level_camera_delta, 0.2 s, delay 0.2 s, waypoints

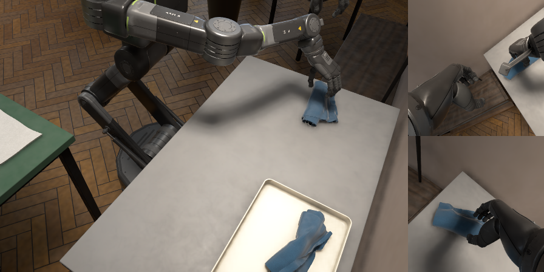R 405 693 825, 0 100 0, 84 0 -54, 49, tips 15 15 124, 21 79 126, 4 79 125, -12 79 122, -28 81 109. L 421 523 1021, 0 100 0, -84 0 54, 47, tips 15 -15 124, 21 -78 125, 4 -78 125, -13 -78 121, -28 -80 110. Base. Camera 767, 1 75 66, 100 -1 0

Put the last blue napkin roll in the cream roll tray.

R501505501500500499508t500494500i500506500m500506500r500506500l500506500 L500500500500501500501t500500500i501499500m500499500r500500500l500501499 B500499500
